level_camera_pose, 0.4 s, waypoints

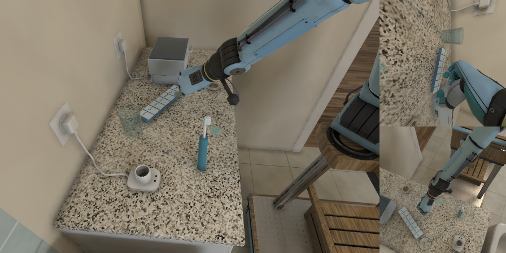R 9 461 630, -4 74 67, -95 18 -25, 21, tips 16 21 107, 17 72 107, 6 43 74, -10 40 66, -22 39 59. Camera 563, 1 71 71, 100 -1 0
R502615407496574567405518475021t500500500i500500500m500500500r500500500l500500500

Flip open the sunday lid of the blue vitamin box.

R492619421480579558404474502022t500500499
